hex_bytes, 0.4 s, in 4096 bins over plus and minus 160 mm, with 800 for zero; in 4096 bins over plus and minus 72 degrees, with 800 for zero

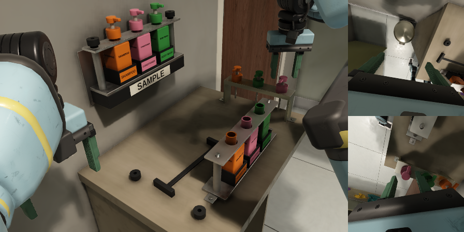R 299 363 772, 0 100 0, -100 0 8, 49. L -195 330 330, 0 100 0, 61 0 79, 110. Base. Camera 1309, -3 54 84, 100 6 0

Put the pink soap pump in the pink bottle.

7FF8049A17F37FD7FF8EA800800800800800800000800800800
